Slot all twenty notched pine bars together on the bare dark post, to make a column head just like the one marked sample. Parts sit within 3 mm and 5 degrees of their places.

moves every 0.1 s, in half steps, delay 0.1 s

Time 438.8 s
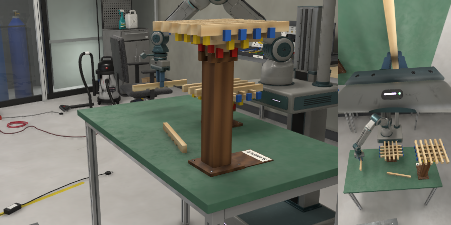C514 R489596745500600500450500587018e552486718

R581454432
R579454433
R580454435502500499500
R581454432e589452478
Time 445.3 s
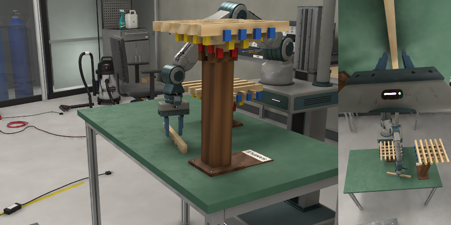C514 R501622627500600500403500475041e560511668

hold
hold
R500498500500500500460
hold
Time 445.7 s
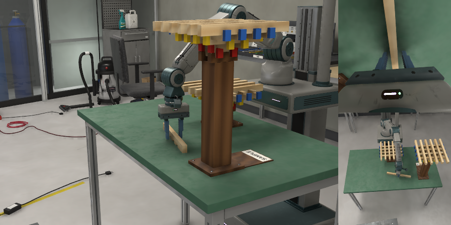C514 R502623628500600500403500475041e560512667

hold
hold
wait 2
R493478495
R485452490500502500500
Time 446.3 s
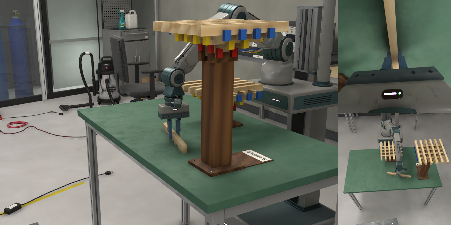C514 R502623628500600500403500475018e560512667

R472426483500514500500
R464412477500526500500
R473400476500532500500
R489394481500534500500
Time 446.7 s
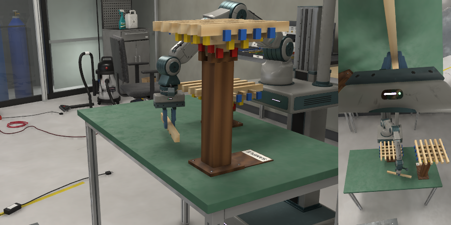C514 R496610624500600500401500485018e560509668

R510392492500534500500
R526396502500534500500
R546404513502534499500
R562412521502536499500e565422514
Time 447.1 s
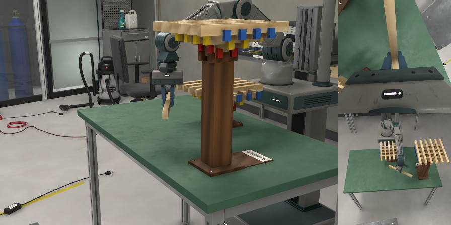C514 R497588622500600500400500510018e566500670

R577430531500536500500e575418520
R585444537500534500500
R593460544501534497500
R596472545501534497500
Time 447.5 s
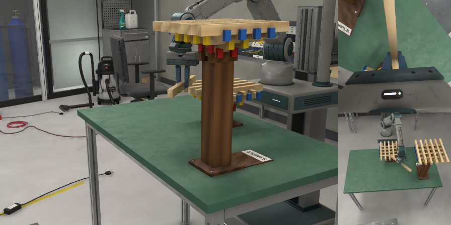C514 R512572628499600500406499535018e581483675

R599486546502534499500
R600494547502534499500
R601504549502534499500
R600512547502534499500
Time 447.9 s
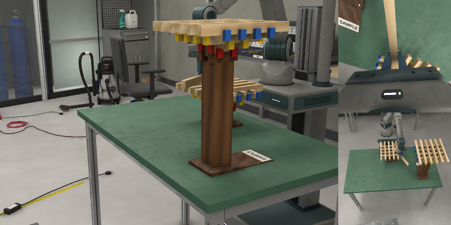C514 R533568637500600500418500557018e596470684

R600520545502536499500
R600524543500536500500
R597532538500534500500
R589538528501532497500e537486521
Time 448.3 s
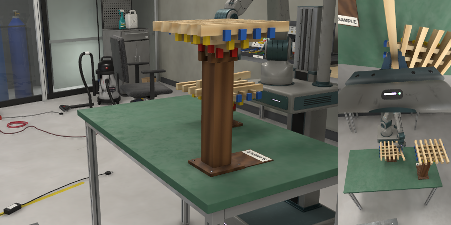C514 R554572647499600500436500577018e608462694

R562540513501524497500
R535538501500516500500
R512524498500508500500
hold
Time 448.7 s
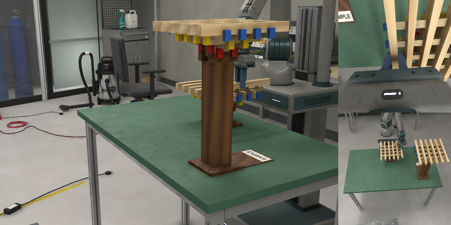C514 R567580650500600500451500587018e613461696

hold
hold
R500504500
R503510501
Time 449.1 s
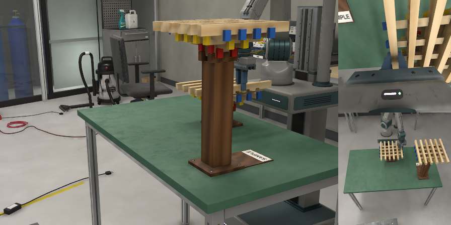C514 R568581650500600500452500588018e613461695

R501514502
R500514500
R499514498
R499514498
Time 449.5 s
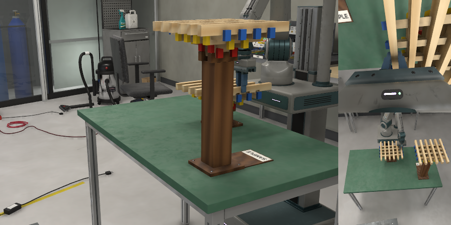C514 R568584650500600500452500588018e612462693

R498510501
R498506501
R500504500
hold
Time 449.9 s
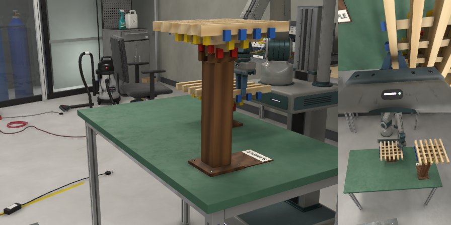C514 R568586650500600500451500587018e611463691

hold
hold
R500500500500500500523
hold
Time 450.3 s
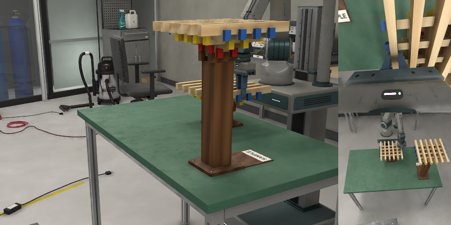C514 R568587650500600500452500587018e611463691

hold
hold
R498488501
R498466501
R501438502
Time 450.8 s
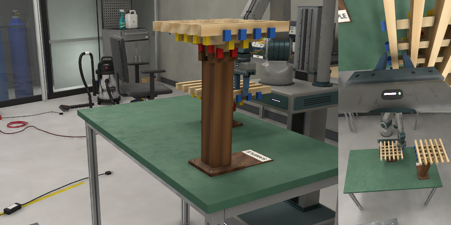C514 R568586650500600500452500587041e611462692

R505414504
R507404508
R507402512
R510422513
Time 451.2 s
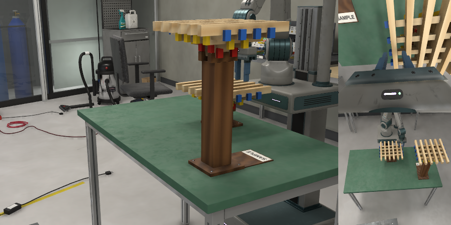C514 R569570651500600500452500588041e615458704

R509458511
R506488506
hold
R501500502
